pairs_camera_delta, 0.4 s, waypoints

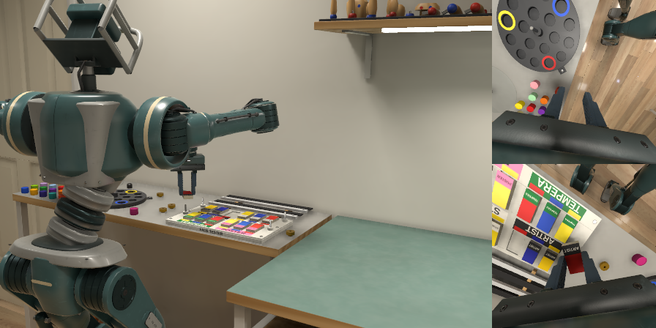R -193 89 1720, -1 98 20, -97 4 -25, 29. L -627 -10 1847, 0 98 19, -44 17 -88, 35. Base. Camera 514, 1 -98 -19

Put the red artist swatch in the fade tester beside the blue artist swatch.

R: position x=+110 y=+3 z=-2 rotation rx=-0.3 ry=+33.3 rz=+6.4 grip=-10 | L: position x=+1 y=+0 z=+0 rotation rx=+0.0 ry=+0.3 rz=+0.1 | base forward=+0 left=+0 turn_left=+0.0
